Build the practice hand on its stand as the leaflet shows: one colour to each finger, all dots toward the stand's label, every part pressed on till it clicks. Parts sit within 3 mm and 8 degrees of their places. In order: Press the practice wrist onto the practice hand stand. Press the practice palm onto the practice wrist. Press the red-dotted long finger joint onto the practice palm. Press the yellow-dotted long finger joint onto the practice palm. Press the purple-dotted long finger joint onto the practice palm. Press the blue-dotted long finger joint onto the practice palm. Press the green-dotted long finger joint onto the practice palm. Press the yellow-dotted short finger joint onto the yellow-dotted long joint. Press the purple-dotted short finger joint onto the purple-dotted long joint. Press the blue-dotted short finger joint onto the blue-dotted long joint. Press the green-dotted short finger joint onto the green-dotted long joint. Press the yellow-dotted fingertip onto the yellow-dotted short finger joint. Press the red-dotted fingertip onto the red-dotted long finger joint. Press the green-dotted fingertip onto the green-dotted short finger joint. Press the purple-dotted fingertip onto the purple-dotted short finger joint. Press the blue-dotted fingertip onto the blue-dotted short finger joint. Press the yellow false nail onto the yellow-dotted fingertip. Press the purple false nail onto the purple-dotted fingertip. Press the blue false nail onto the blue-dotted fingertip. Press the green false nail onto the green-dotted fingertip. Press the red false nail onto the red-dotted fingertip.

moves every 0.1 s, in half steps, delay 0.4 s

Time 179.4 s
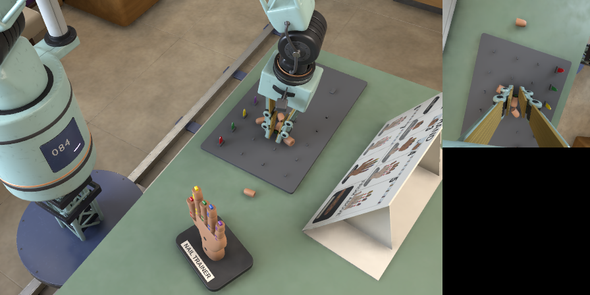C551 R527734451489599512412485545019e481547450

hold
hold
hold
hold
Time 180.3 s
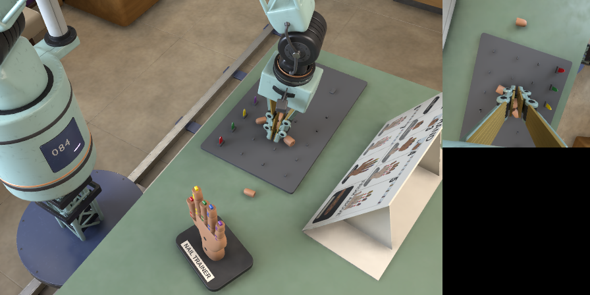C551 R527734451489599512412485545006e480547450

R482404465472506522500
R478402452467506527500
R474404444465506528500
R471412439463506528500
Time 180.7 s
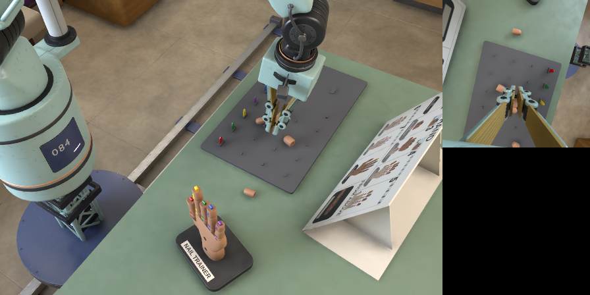C551 R525722449484599505414484548006e474540453

R468416433463506528500
R464422428463506528500
R461430422463506530500
R459438421463506530500
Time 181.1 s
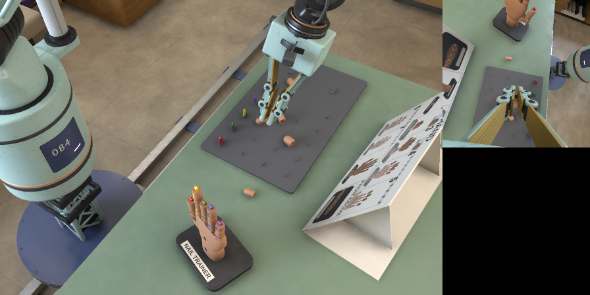C551 R520702438469594486419481556006e468534458

R458444419463506530500
R458452417463506530500
R458458417463506530500
R458466417463506528500
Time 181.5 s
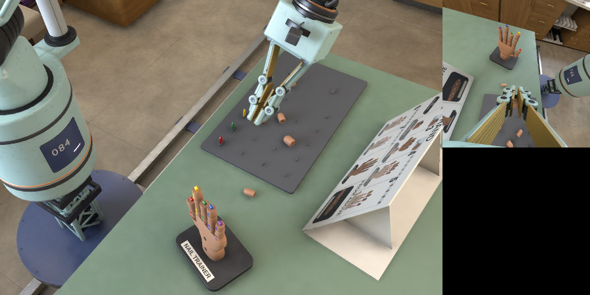C551 R512687423453582469425482564006e468534458

R458472419461504529500
R461480422463504528500
R462488426463504530500
R463496430463506530500
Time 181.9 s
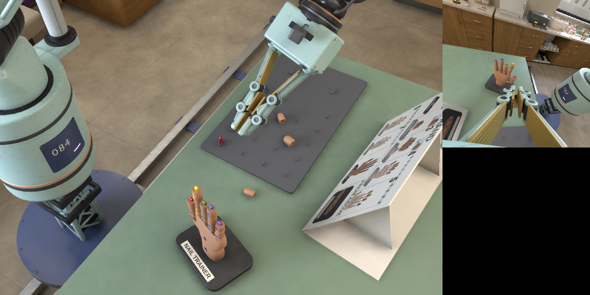C551 R503678406438564455432485572006e474539454

R466504434465504528500
R471510441465504528500
R475518448465504528500
R481528457465504528500
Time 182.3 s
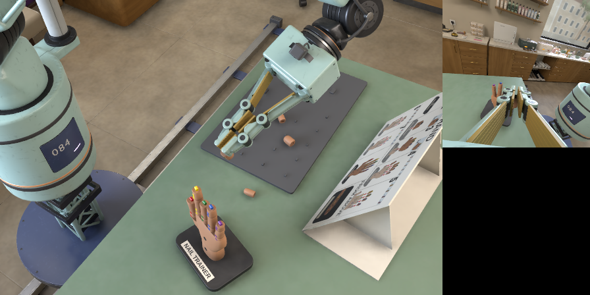C551 R495675391426540446438491578006e483550448

R482532465468504525500
R487524478477502519500
R494514489488500511500
R498506498
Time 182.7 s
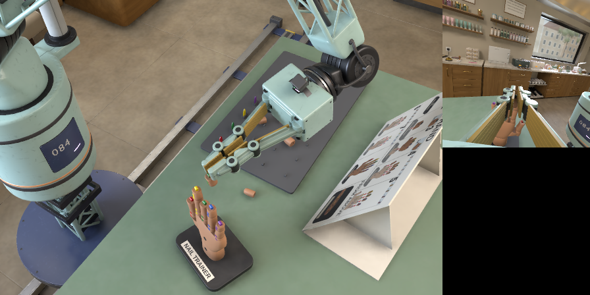C551 R490678380419514443443499582006e495568441

R500504498498500500500
hold
hold
hold
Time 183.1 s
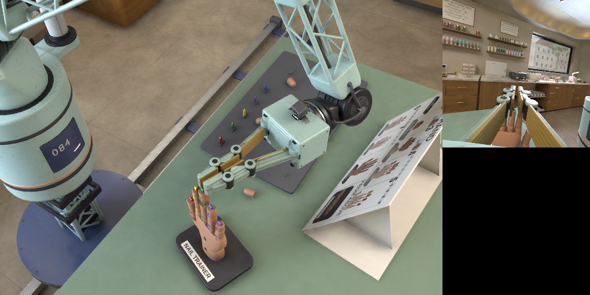C551 R488682377417500444444502583006e501579437

hold
hold
hold
R500500498502498502500
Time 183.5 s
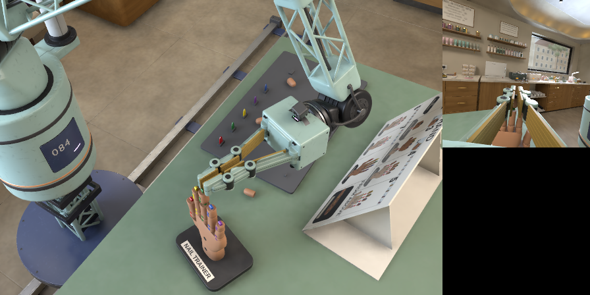C551 R488682377417499444444503583006e502579437

R500502498
hold
R500504500
R500508500
R500512500
R500512500
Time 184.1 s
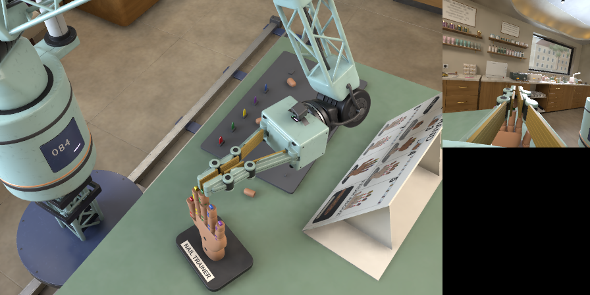C551 R488682376418499443443502582006e502579437

R500514500
R500516500
R500518500
R500518500
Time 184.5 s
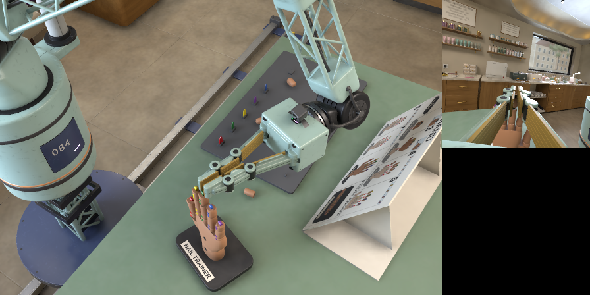C551 R488683376418499443443502582006e502581437

R500516500
R500500498502500498500
hold
R500498500
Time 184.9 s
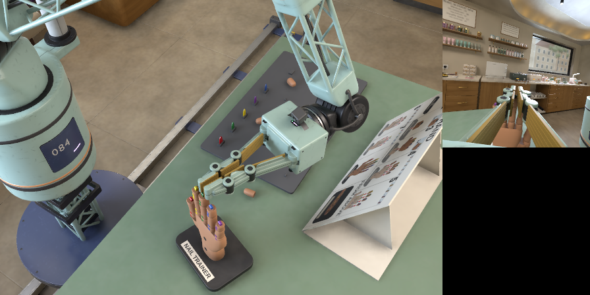C551 R488685377418498443443502582006e503583436

hold
hold
hold
R500500500502500500513
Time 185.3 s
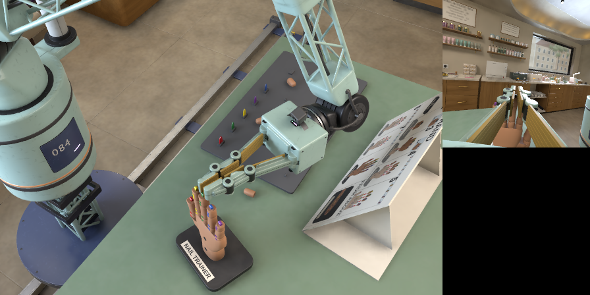C551 R488685376418500443443502582006e503582437

hold
hold
hold
hold
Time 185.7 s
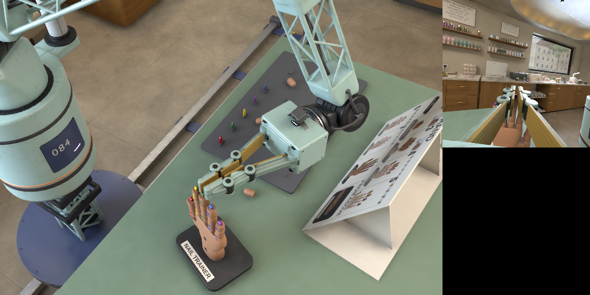C551 R488685376418499443443502582006e503582436

hold
R500492500
R500482500
R500470502502498500500
R503464505505496497500
R508468517513490495500
